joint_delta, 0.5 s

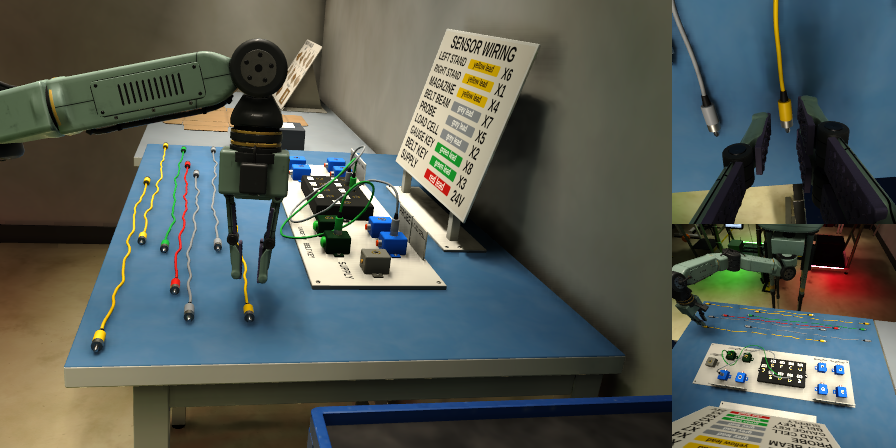R joints 68 109 -83 60 -83 105 -91, 723 -396 67, -1 -11 -99, 99 -11 0, 20. Torso joints 519. Base. Camera 655 -1184 397, 21 92 -32, 98 -19 9

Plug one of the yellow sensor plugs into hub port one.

R518496495550481477465500
